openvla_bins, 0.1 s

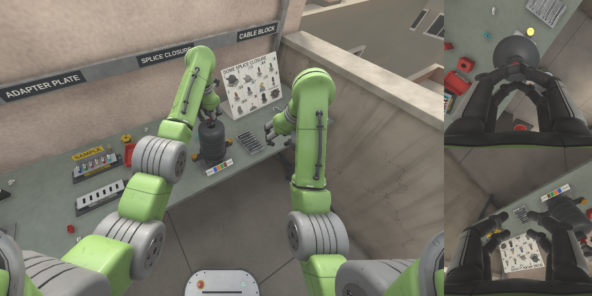R 194 -32 632, 1 36 93, -100 1 0, 30, tips 18 -23 146, 18 23 146, -18 23 146, -18 -23 146. L -50 -115 749, 6 53 85, 87 40 -31, 0, tips 19 6 145, 18 -2 142, -18 -6 146, -18 4 146. Base. Head 0 52. Camera 1616, 0 -62 -79

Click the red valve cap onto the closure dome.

128 128 128 128 128 128 61 128 128 128 128 128 128 128 128 128 128 128 128 128 129 128 128 128 128 0 128 128 128 128 129 127 128 129 127 128 128 127 128 128 128 128 128
